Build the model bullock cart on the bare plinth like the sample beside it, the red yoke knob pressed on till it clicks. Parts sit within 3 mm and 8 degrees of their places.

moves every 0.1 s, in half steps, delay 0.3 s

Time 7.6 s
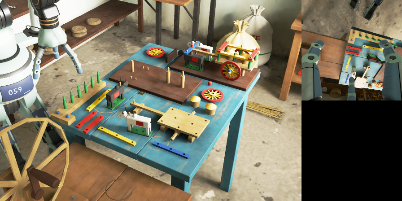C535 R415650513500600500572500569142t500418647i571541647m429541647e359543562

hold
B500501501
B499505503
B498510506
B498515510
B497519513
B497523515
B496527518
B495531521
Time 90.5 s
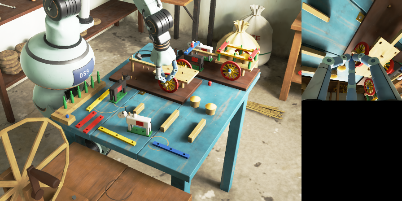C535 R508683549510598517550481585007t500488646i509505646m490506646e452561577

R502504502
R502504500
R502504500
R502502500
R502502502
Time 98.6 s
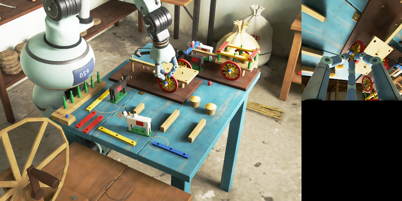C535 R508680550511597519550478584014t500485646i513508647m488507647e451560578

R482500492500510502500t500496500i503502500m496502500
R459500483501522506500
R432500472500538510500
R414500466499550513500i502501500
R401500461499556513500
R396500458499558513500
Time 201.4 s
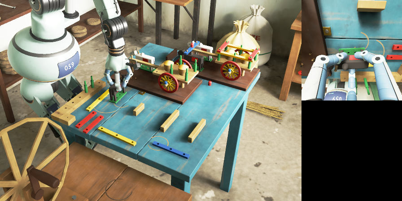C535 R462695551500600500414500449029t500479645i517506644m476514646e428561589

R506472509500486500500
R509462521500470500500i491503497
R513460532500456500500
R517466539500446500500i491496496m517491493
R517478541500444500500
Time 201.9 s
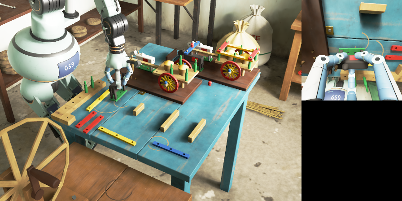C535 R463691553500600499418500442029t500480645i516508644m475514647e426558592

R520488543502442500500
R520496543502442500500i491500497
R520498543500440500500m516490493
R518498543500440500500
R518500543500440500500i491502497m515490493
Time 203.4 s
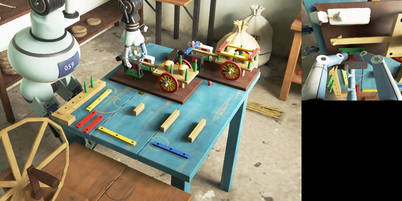C535 R476684583501600500548500412027t500480644i515505644m475514647e427553606

hold
hold
hold
R502508502497502503500
R504514501494502508500
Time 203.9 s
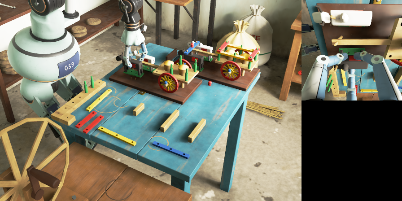C535 R476684583501600500549499413027t500480644i515506644m475514647e427553606

R504518501494502508500
R502518502494502508500
R500516500495502505500
R500514500
R500514500
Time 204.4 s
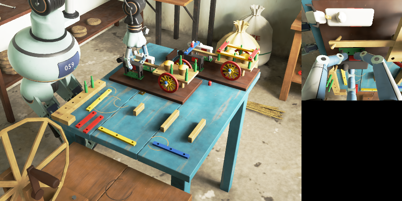C535 R476688583495600495548498412027t500480644i515506644m475514647e431556606

R500516502i492504498
hold
R500510500
hold
hold
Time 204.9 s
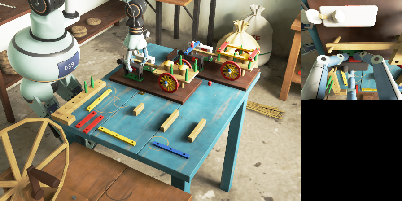C535 R477690583494600494548497412025t500482643i514505643m474513647e433557605

R498498500
R498486500
R500478500
R500474500
R500480500t500503499i493506498m518490492
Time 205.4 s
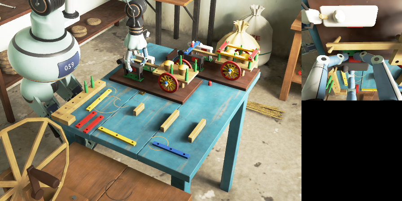C535 R476689583494600494548497412026t500482644i514505643m474514647e432556606

R500488500
hold
hold
hold
hold
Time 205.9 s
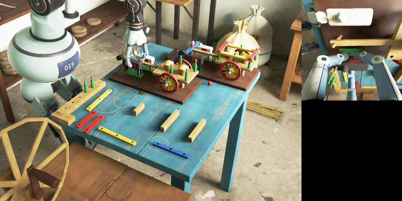C535 R476685583494600494548497412026t500482644i514506643m474514647e429554607

hold
R500508500500500502500
R500516502
R500520502499498504500
R500520502
R500516502
R500514500t499502499i493506499
R500514500
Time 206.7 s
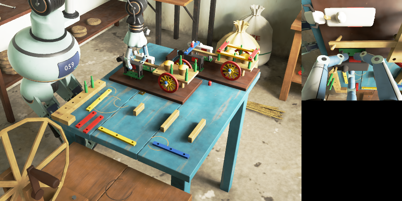C535 R476688583492599494549498413026t500482644i514506643m474514647e433557606

R500512500
hold
R500502500
hold
hold
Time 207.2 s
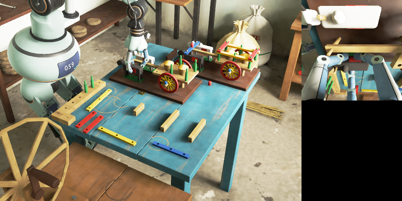C535 R476692583492599494548498413026t500482644i514506643m474514647e435558605

Rt500501500i495504500m514493495
Ri498501500m505497499
Rt500499500i501501500m499501500
Rt500497500i503502500m498501500
Rt500495500i505503500m496502499
Rt500487501i514510502m494504499
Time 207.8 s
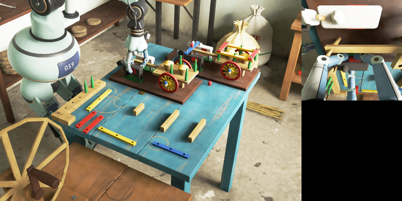C535 R476692583492599494548498413027t500482644i514505644m473514647e435558605

Rt500488502m496504500
Ri510508503m501501500
Ri507505502m503499500
R500500500i506504502
Ri505503501
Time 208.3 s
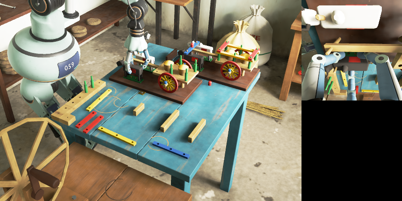C535 R476692583492599494548498413049t500469646i525514645m467518647e435558605

hold
R500498500t500499500
Ri503500500
R500494500i503499500
R500482502i502498500
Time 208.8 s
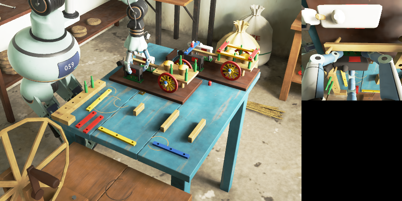C535 R476692583492599494548498412053t500467646i530519647m470517647e435558605

R500468502i501498500
R500458500i500498500
R500456498i498499500
R502458500i497499500
R500464500
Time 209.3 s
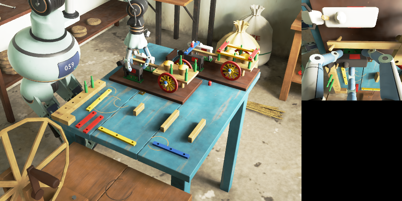C535 R476687583492599494549498413054t500466646i532518647m470517647e431555607

R500480500
hold
hold
hold
R484490493500510498500t500511501i489494500m511494500
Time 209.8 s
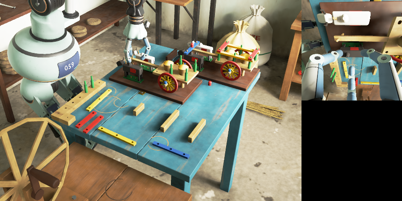C535 R476678583492599494548498413052t500466646i530517647m470517647e426552608

R465482483500522498500
R440484470501538496500t500508500i493496499m508496499
R420492463501550494500t500509497i487493495m512493495
R408498457500556492500t500503500i498499500m503498500
R404500456501560494500t500509496i489494495m511494495
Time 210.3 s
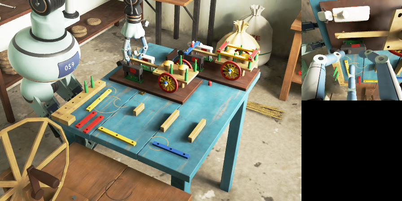C535 R471676581493600494538498407033t500475647i521512647m478512647e420549608

R402504454501562496500t500498501i502502502m497502502
R404508454503562495500t500498501i503502502m497502502
R415522460501554496500
R434532470502540498500
R459528481500526500500
